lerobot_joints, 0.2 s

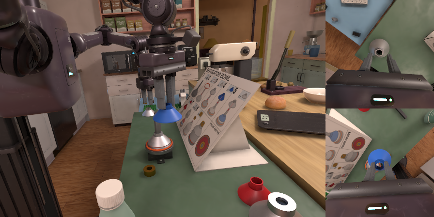R joints -23 135 37 126 -67 35 33, 390 -235 1044, 0 0 -100, -83 -56 0, 24. L joints 112 60 -117 121 -78 5 -4, 404 253 911, 0 0 -100, 45 -89 0, 40. Torso joints 699. Base. Camera 291 -671 1179, 19 93 -32, 97 -22 -7
{"right_j1.pos": -23.3, "right_j2.pos": 134.8, "right_j3.pos": 37.1, "right_j4.pos": 126.3, "right_j5.pos": -67.0, "right_j6.pos": 34.5, "right_j7.pos": 33.3, "right_grip.pos": 22, "left_j1.pos": 112.0, "left_j2.pos": 59.7, "left_j3.pos": -117.0, "left_j4.pos": 120.8, "left_j5.pos": -77.6, "left_j6.pos": 5.0, "left_j7.pos": -3.8, "left_grip.pos": 36, "t1.pos": 699.4, "forward.pos": 0.0, "left.pos": 0.0, "turn_left.pos": 0.0}

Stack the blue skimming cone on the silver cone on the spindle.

{"right_j1.pos": -23.8, "right_j2.pos": 135.5, "right_j3.pos": 38.1, "right_j4.pos": 126.5, "right_j5.pos": -66.6, "right_j6.pos": 34.8, "right_j7.pos": 35.1, "right_grip.pos": 16, "left_j1.pos": 111.9, "left_j2.pos": 59.7, "left_j3.pos": -117.1, "left_j4.pos": 120.8, "left_j5.pos": -77.5, "left_j6.pos": 4.9, "left_j7.pos": -3.9, "left_grip.pos": 36, "t1.pos": 699.5, "forward.pos": 0.0, "left.pos": 0.1, "turn_left.pos": 0.0}
